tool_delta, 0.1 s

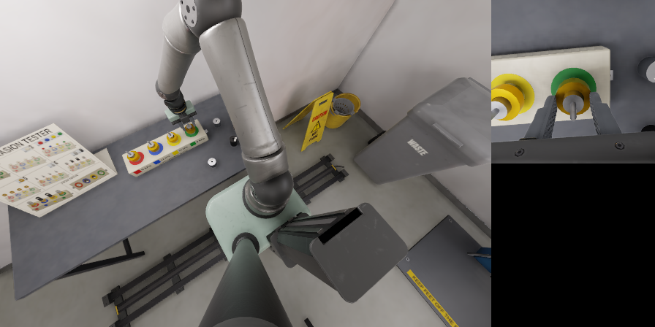R -269 653 451, 0 100 0, 85 0 52, 40. Base. Camera 755, 0 93 37, 100 0 0

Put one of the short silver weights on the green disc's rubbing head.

R500501478 B500500500
